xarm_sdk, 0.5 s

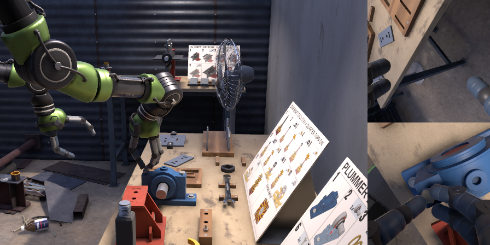R 461 58 917, 1 0 -100, 78 -63 1, 4, tips 0 -11 145, 12 10 146, -12 10 146. L 282 244 938, 70 14 -70, -68 -19 -71, 80, tips 0 50 145, 12 -48 146, -12 -48 146. Base. Camera 288 -1049 1350, 24 93 -27, 97 -25 0
right.set_servo_cartesian([461.2, 57.7, 917.1, 179.4, -0.4, 51.2])
right.set_gripper_position(26)
right.move_thumb(0.0, -11.2, 145.0)
right.move_index(11.5, 9.9, 146.4)
right.move_middle(-11.5, 9.7, 146.4)
left.set_servo_cartesian([282.5, 244.0, 938.0, -134.8, -2.3, -76.4])
left.set_gripper_position(541)
left.move_thumb(0.0, 49.7, 145.0)
left.move_index(11.5, -47.5, 146.5)
left.move_middle(-11.5, -47.8, 146.4)
base.move(0.0, 0.0, 0.0)

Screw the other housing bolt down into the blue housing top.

right.set_servo_cartesian([460.6, 54.7, 918.6, 180.0, -0.2, 132.1])
right.set_gripper_position(27)
right.move_thumb(0.0, -10.9, 144.9)
right.move_index(11.5, 9.9, 146.3)
right.move_middle(-11.5, 9.8, 146.4)
left.set_servo_cartesian([282.4, 244.3, 937.9, -134.7, -2.3, -76.4])
left.move_thumb(0.0, 49.5, 145.0)
left.move_index(11.5, -47.8, 146.5)
left.move_middle(-11.5, -48.0, 146.4)
base.move(0.1, 0.1, 0.0)
